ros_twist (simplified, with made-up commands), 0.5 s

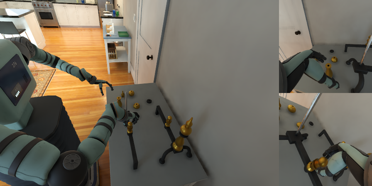R 518 -101 933, 0 -1 -100, 96 27 -1, 38, tips 12 14 104, 18 64 105, 4 65 105. L 424 204 951, 32 -56 -77, -87 -50 0, 73, tips 13 3 105, 18 -82 106, 3 -82 106. Base. Camera 401 -538 1552, 27 72 -64, 95 -30 6

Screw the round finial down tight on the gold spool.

right_twist: {linear: {x: 0.001, y: -0.001, z: -0.001}, angular: {x: -0.01, y: 0.01, z: 1.70}}
right_gripper: {position: 0.038}
right_thumb: {thumb_x: 0.000, thumb_y: 0.000, thumb_z: 0.000}
right_index: {index_x: 0.000, index_y: 0.000, index_z: 0.000}
right_middle: {middle_x: 0.000, middle_y: 0.000, middle_z: 0.000}
left_twist: {linear: {x: 0.000, y: -0.001, z: 0.000}, angular: {x: 0.00, y: 0.00, z: 0.00}}
left_gripper: {position: 0.072}
left_thumb: {thumb_x: 0.000, thumb_y: 0.000, thumb_z: 0.000}
left_index: {index_x: 0.000, index_y: 0.000, index_z: 0.000}
left_middle: {middle_x: 0.000, middle_y: 0.000, middle_z: 0.000}
cmd_vel: {linear: {x: 0.000, y: 0.000}, angular: {z: 0.000}}
